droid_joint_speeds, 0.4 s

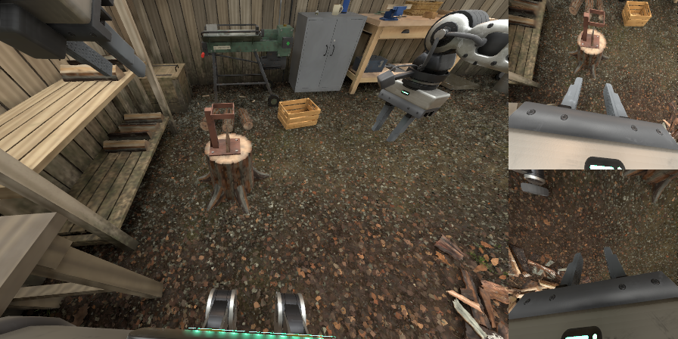R joints 104 51 -101 77 -80 91 -87, 514 -331 935, -1 2 -100, 93 37 0, 40. L joints 125 61 -80 131 92 -96 70, 382 209 1126, 64 0 -77, 0 -100 0, 40. Torso joints 338. Base. Head 3 48. Camera 118 3 1209, 66 3 -75, 4 -100 0

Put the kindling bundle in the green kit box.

[0.00, -0.01, 0.00, -0.01, 0.00, 0.00, 0.00, 0.63, 0.00, 0.00, 0.00, 0.00, 0.00, -0.01, 0.02, 0.63, 0.000, -0.012, 0.000, -0.149, 0.00, 0.00]
